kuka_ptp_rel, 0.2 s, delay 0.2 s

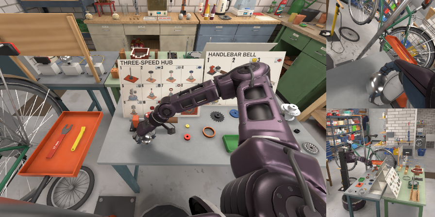R joints 94 52 -123 115 96 -26 -28, 416 -101 40, 4 0 -100, 18 98 1, 51, tips 12 7 104, 20 71 105, 5 71 105, -9 36 47, -18 35 43. Torso joints 685. Base. Head -27 47. Camera 122 -39 555, 61 -31 -73, -45 -89 0

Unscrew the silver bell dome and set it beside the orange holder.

PTP_REL {A1 -0.58, A2 -0.19, A3 0.02, A4 -0.38, A5 -0.27, A6 0.33, A7 -0.09}
GRIP(36.3)
SET_middle({middle_x 0.1, middle_y -0.1, middle_z 0.9})
